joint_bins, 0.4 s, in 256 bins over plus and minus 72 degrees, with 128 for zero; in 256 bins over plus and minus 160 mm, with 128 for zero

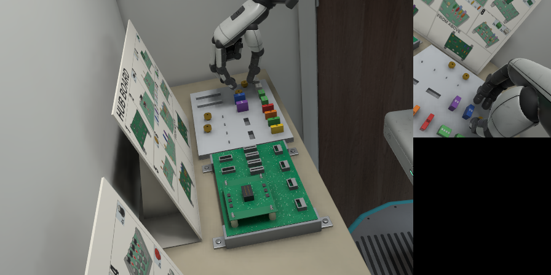R joints 28 -5 121 25 44 -70, 540 -148 67, 1 1 -100, 99 12 1, 26, tips 22 43 177, 34 90 178, 9 90 178, -14 57 94, -30 55 85. Torso joints 393. Camera 529 809 561, 11 -82 -57, -99 -2 -17

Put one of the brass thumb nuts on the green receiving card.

134 134 127 134 128 116 49 128 128 128 128 128 128 128 128 128 128 128 128 128 128 128 128
